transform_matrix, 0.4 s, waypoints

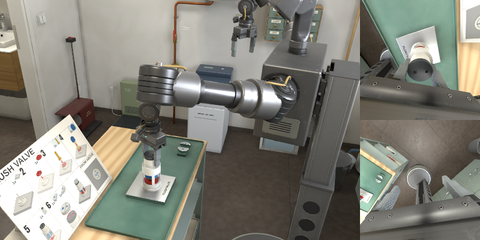R 313 -311 382, 0 0 -100, -48 -88 0, 110. L 451 340 140, 0 0 -100, 94 -35 0, 50. Camera -42 1214 838, 35 -81 -47, -91 -41 2
right matrix: 0.879 -0.476 0.001 0.313 -0.476 -0.879 -0.001 -0.311 0.001 0.001 -1.000 0.382; gripper: 0.110
left matrix: 0.347 0.938 0.000 0.451 0.938 -0.347 -0.001 0.340 -0.001 0.000 -1.000 0.140; gripper: 0.050

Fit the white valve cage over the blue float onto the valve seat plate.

right matrix: 0.879 -0.476 0.000 0.314 -0.476 -0.879 -0.001 -0.310 0.001 0.001 -1.000 0.382
left matrix: 0.927 0.375 -0.001 0.451 0.375 -0.927 -0.001 0.341 -0.001 0.001 -1.000 0.137; gripper: 0.046
